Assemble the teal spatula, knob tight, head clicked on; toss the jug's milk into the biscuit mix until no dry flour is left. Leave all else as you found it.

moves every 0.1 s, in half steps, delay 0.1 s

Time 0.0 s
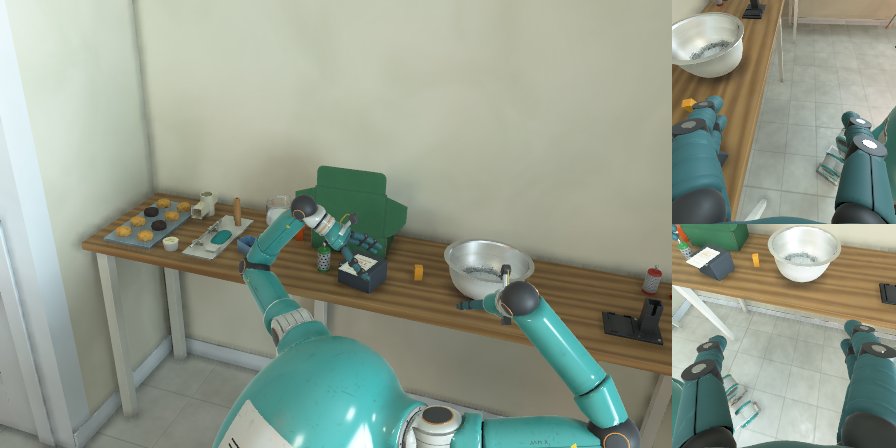C527 R601695537507562579600496495126t500425646i512574647m488574647e638707451 L533705601579560484476507403126t500575645i512426647m488426647e449730631

hold
R500496500 L500496500
R498488499e498488499 L498488499e504490502
R498476499e495476496 L498476499e506480501
R498464499e496468498 L498464499e504468502
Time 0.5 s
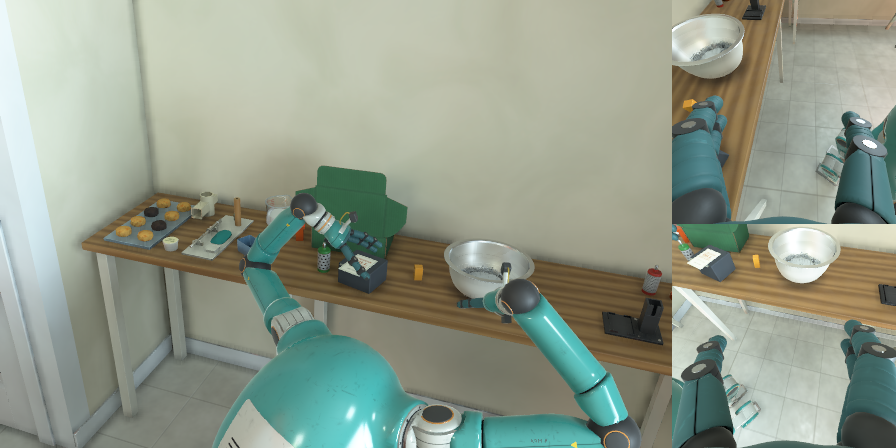C527 R601693537507562579600496495126t500425646i512574647m488574647e637706452 L532703601579560484476507403126t500575645i512426647m488426647e449729631

R499454497e496460500 L498456499e504460500
R500450500501500498500e494454499 L500450500501500498500e503454499
R500454500e495456497 L500452500e501454498
R500454500e495458497 L500454500e499454497
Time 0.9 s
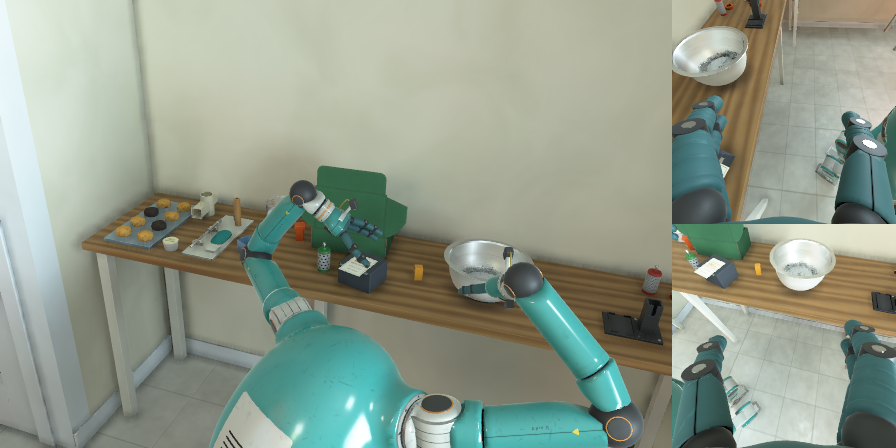C527 R601682537507561579600495495126t500425646i512574647m488574647e636697451 L532693601579559484476507403126t500575645i512426647m488426647e450721631

R500458500e495460496 L500460500e499460497
R500460500e494460495 L500460500e499460497
R500462500e495462496 L500462500e499462497
R498460499e495460496 L498460499e499460497
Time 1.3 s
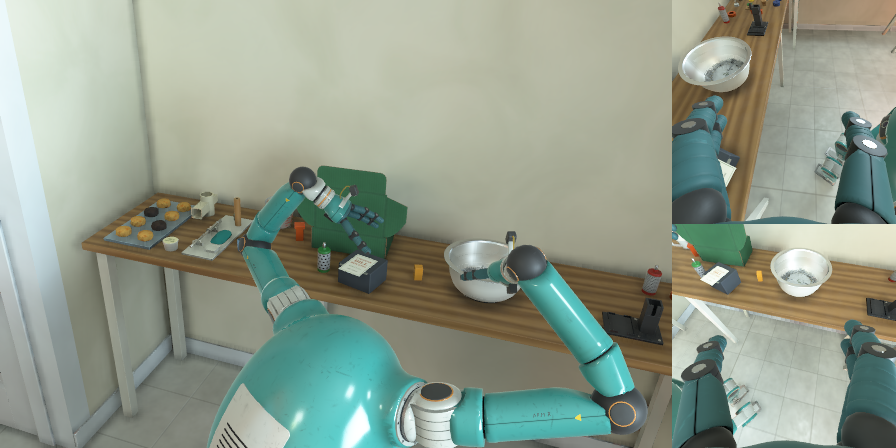C527 R601673537507561579600495495126t500425646i512574647m488574647e635688451 L532683601579559484475507403126t500575645i512426647m488426647e450711631

R498456499e493456492 L498458499e499458497
R500460500e495460493 L500460500e499460497
R500460500e495462493 L500460500e499460497
R500462500e495462493 L500462500e496460498
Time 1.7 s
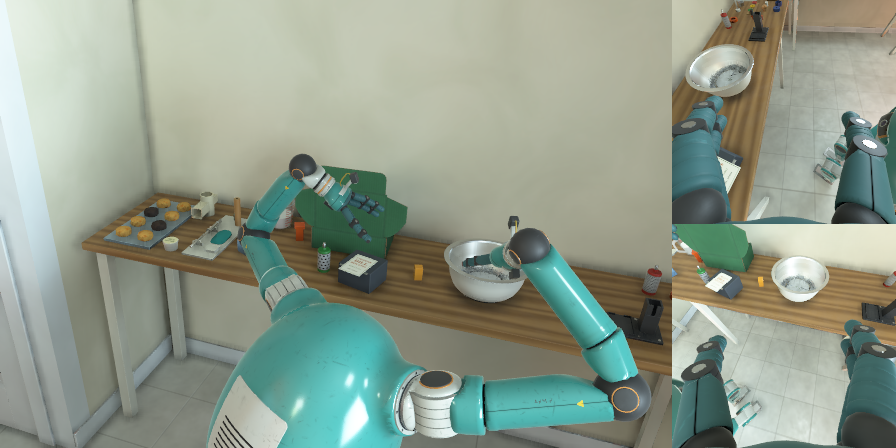C527 R600663537507561579600495495126t500425646i512574647m488574647e633677449 L532673601579559484475507403126t500575645i512426647m488426647e449700630

R498460499e493460492 L500460500e497460496
R498462499e494462490 L500462500e497464496
R500460500e492460489 L500460500e497460496
R500464500e492462489 L500464500e495464496
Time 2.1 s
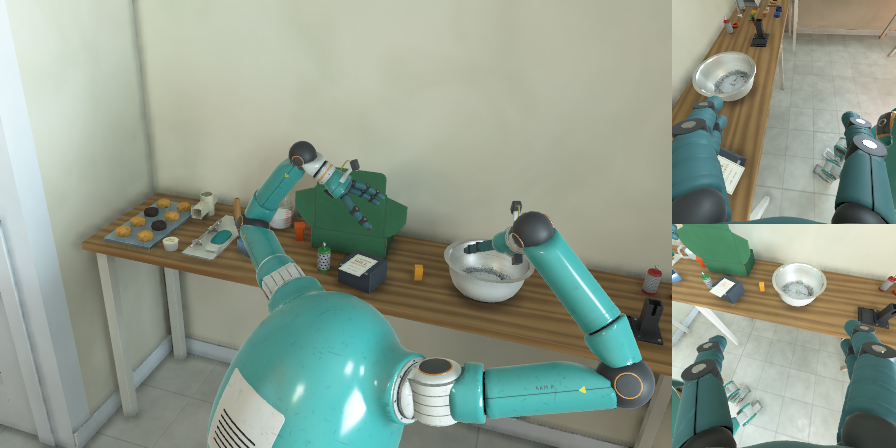C527 R600655536507561579600495495126t500425646i512574647m488574647e632670448 L532666601579559484475507403126t500575645i512426647m488426647e449694629

R500468500e491464487 L500466500e496466494
R502470501e487462480 L502470501e496468494
R503482504e489470481 L503480504e496478494
R505496504499500502500 L503496504499500502500e502490496
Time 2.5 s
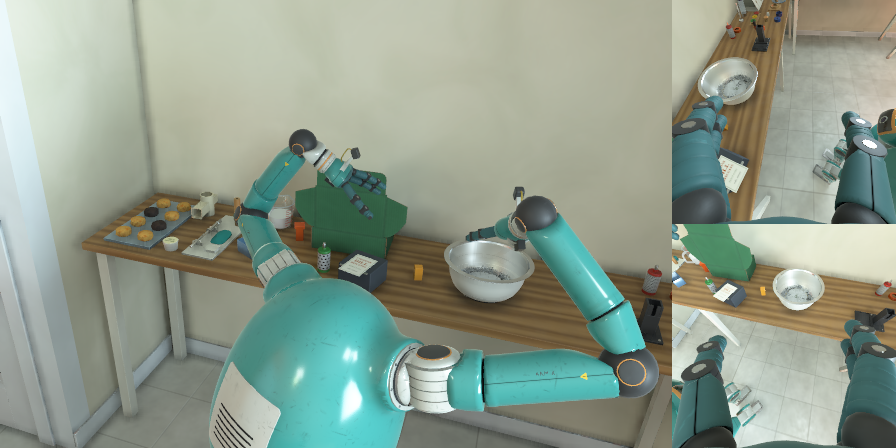C527 R600648537507561579600495495126t500425646i512574647m488574647e630662445 L532658601579559484475507403126t500575645i512426647m488426647e448686628

R503502504499500502500 L503502504
R504504502
hold
hold
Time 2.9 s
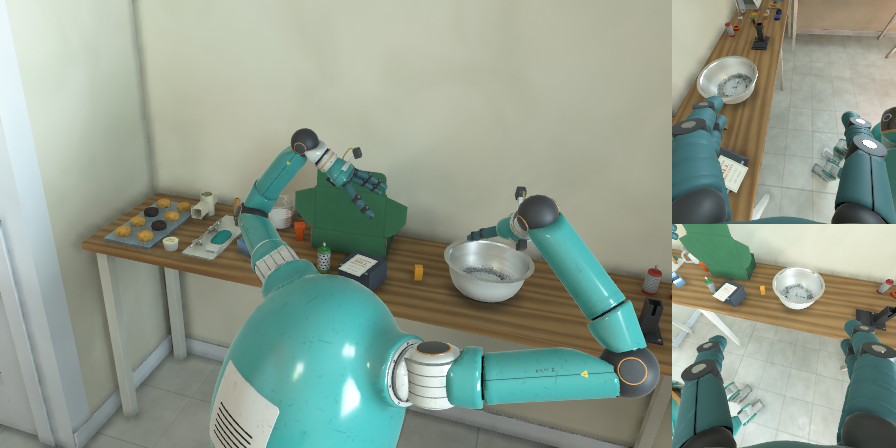C527 R601649538506562578600496495126t500425646i512574647m488574647e629661444 L533659602578560484475506403126t500575645i512426647m488426647e448685628

hold
hold
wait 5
R500498500
R501496503504500497500
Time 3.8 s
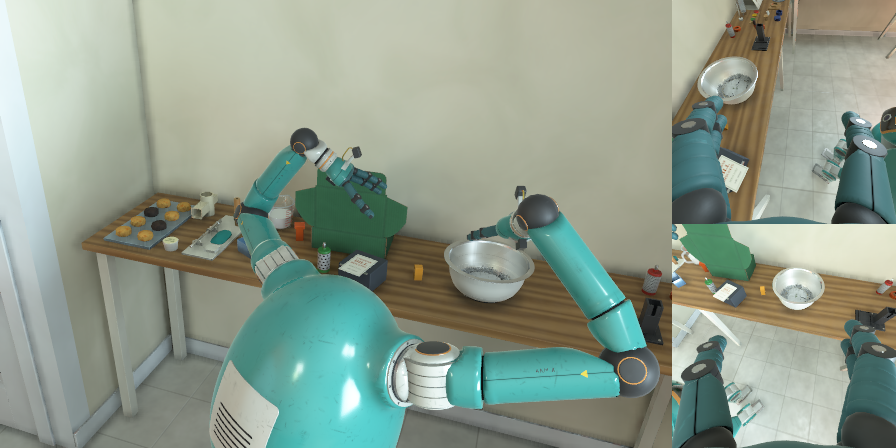C527 R601649537507562578600496495126t500425646i512574647m488574647e629660444 L533659601579560484475507403126t500575645i512426647m488426647e448685628

R505492509507498495500
R509486513509496491500
R511480519513496486500
R513474524519496480500
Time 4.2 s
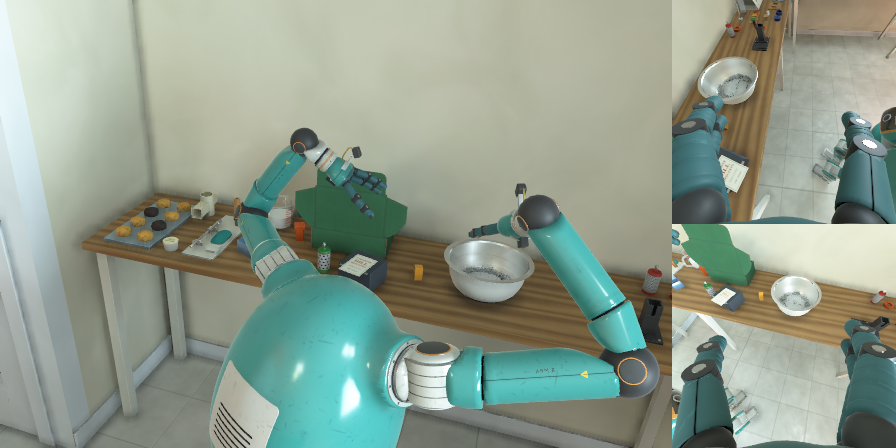C527 R602646540508557582599491497126t500425646i512574647m488574647e629661444 L533658601579560484475507403126t500575645i512426647m488426647e448685628

R514470527522494477500e499502497
R516464530525492472500e497500496
R518456531528492465500e501506494
R518450531529492459500e500504500
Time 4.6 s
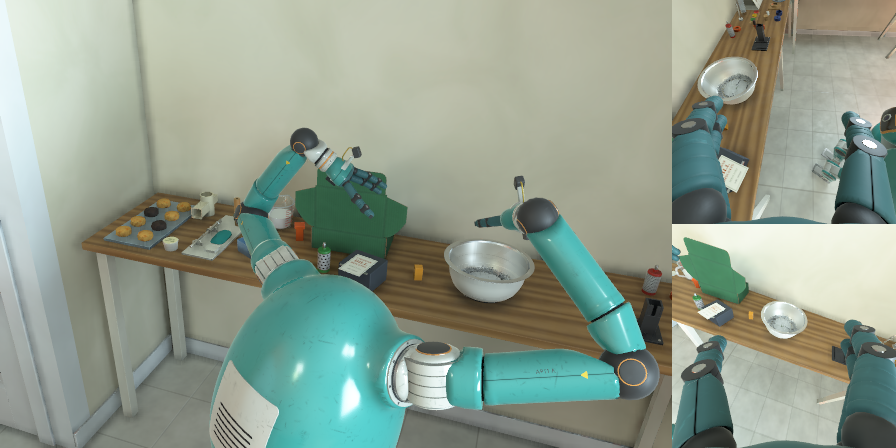C527 R606638546514540591596472498126t500425646i512574647m488574647e630662444 L532658601579560484475507403126t500575645i512426647m488426647e448685628

R516446530532492453500e504512497
R510434525535490446500e501508494
R506438521533492441500e502510496
R499432515535494433500e501508498
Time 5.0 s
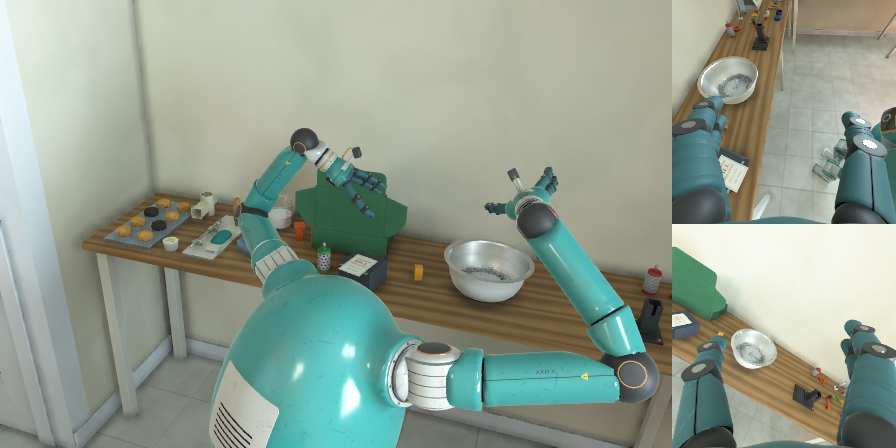C527 R609623553517508598575435492126t500425646i512574647m488574647e630664444 L533659601579560484475507403126t500575645i512426647m488426647e448685628

R490432511536494426500e503512495
R480438504536494422500e502514496
R466442497537496416500e501512498
R452448490537498409500e502512496
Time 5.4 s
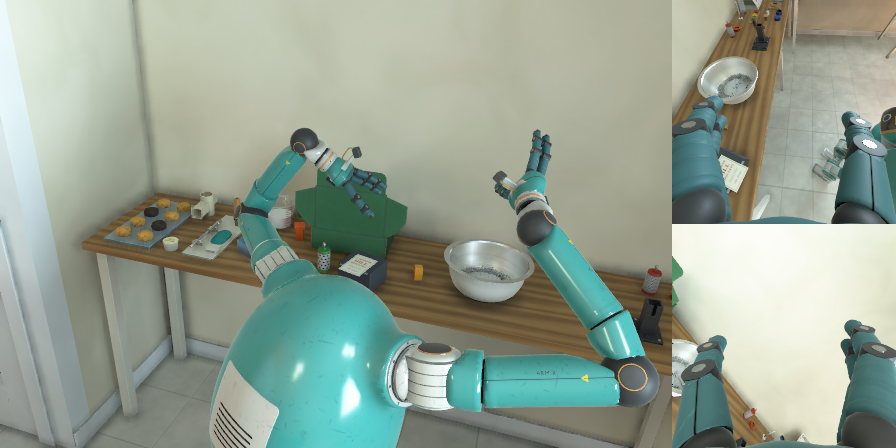C527 R606610554509477597535409476126t500425646i512574647m488574647e630665443 L532658601579560484475507403126t500575645i512426647m488426647e448685628

R441462485537500405500e502514496
R433476483537502400500e502512496
R424490478537504396500
R419512479536506393500
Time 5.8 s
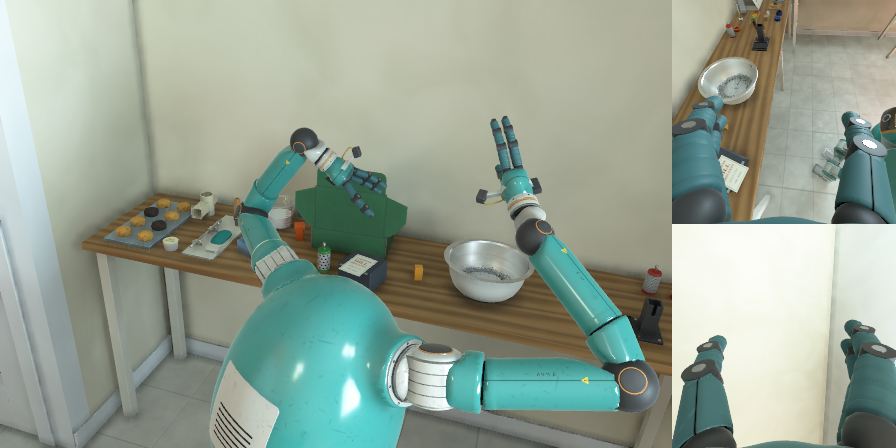C527 R592602551483454587467419451126t500425646i512574647m488574647e630667442 L532658601579560484475507403126t500575645i512426647m488426647e448685628

R417528478537508391500
R423540480540510390500
R434550486543512390500
R444560491543512390500
